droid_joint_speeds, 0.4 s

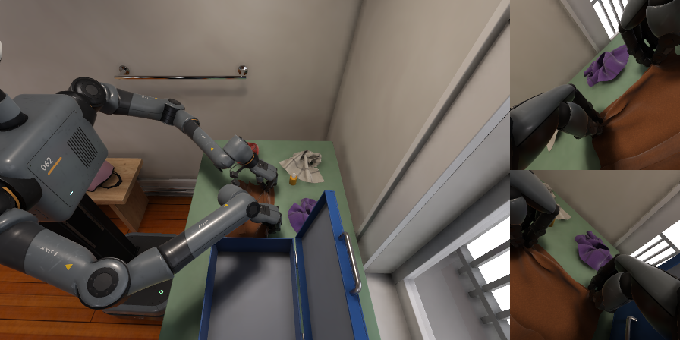R joints 62 33 -60 69 -136 58 -135, 675 -24 43, 1 0 -100, 99 12 1, 0, tips 17 45 120, 24 57 124, 6 55 124, -13 51 121. L joints 40 40 -51 91 28 -61 49, 668 140 31, 2 1 -100, -99 12 -2, 0, tips 15 -37 125, 24 -49 124, 6 -49 126, -13 -48 121. Torso joints 617. Base. Camera 666 -450 825, -5 65 -76, 100 5 -2

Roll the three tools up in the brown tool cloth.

[-0.01, 0.09, 0.01, 0.18, 0.00, 0.06, 0.08, 1.00, 0.000, 0.000, 0.000, 0.000, 0.000, 0.000, 0.000, 0.000, 0.000, 0.000, 0.000, 0.000, -0.04, 0.07, 0.05, 0.18, -0.04, -0.07, 0.05, 1.00, 0.000, 0.000, 0.000, 0.000, 0.000, 0.000, 0.000, 0.000, 0.000, 0.000, 0.000, 0.000, 0.000, 0.000, 0.000, 0.000]
